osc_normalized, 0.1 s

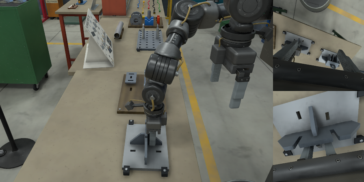R 570 0 880, 0 0 -100, -14 -99 0, 28. L 422 142 1172, 0 0 -100, 0 100 0, 110. Camera 684 610 1482, -8 -84 -54, -100 9 0

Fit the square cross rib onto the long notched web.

[0.000, 0.001, 0.036, 0.000, 0.000, 0.000, 0.49, 0.000, 0.000, 0.000, 0.000, 0.000, 0.000, -1.00]
